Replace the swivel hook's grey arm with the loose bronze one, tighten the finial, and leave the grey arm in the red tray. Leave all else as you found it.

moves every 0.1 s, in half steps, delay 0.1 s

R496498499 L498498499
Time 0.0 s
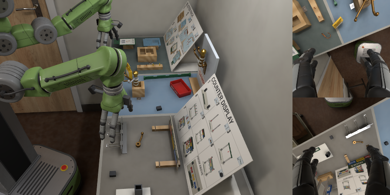C543 R479661386500600500536500593126t518426647i518574647m482574647r482426647e403615385 L453671532500600500464500407126t518574647i518426647m482426647r482574647e389631494

B502501502
B509503508
B518506517
B527509526
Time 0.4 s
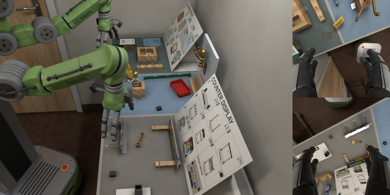C543 R481660388500600500534500594126t518426647i518574647m482574647r482426647e405615386 L453671534500600500466500406126t518574647i518426647m482426647r482574647e390631495

B534513533
B540516538
B545517543
B549518547
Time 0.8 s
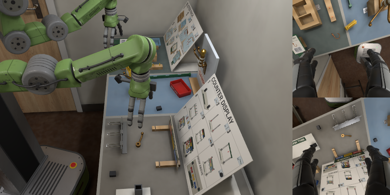C543 R502661405500600500525500597126t518426647i518574647m482574647r482426647e424615394 L460671546500600500476500403126t518574647i518426647m482426647r482574647e400631501

B551520549
B551520549
B549519548
B546518545
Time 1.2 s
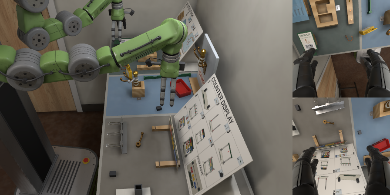C543 R529661432500600500510500599126t518426647i518574647m482574647r482426647e452615409 L466671566500600500490500401126t518574647i518426647m482426647r482574647e413631511

B543516541
B537514536
B530511529
B522508521
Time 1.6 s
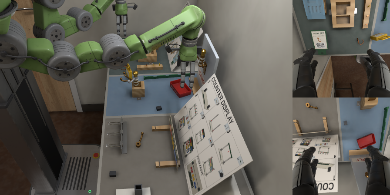C543 R547661456500600500499500600126t518426647i518574647m482574647r482426647e474615426 L469672582500600500502500400126t518574647i518426647m482426647r482574647e422631522

B513504513
hold
hold
hold
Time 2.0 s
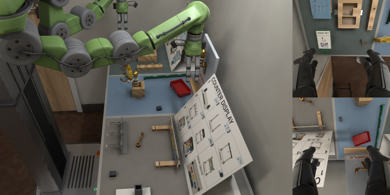C543 R551661463500600500495500600126t518426647i518574647m482574647r482426647e481615432 L469671586500600500505500400126t518574647i518426647m482426647r482574647e425631526

hold
hold
hold
hold
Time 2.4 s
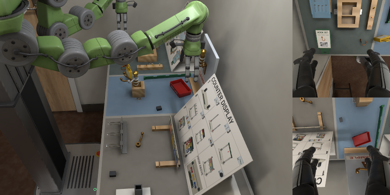C543 R550661463500600500495500600126t518426647i518574647m482574647r482426647e481615432 L469671586500600500505500400126t518574647i518426647m482426647r482574647e425631526

hold
hold
hold
hold
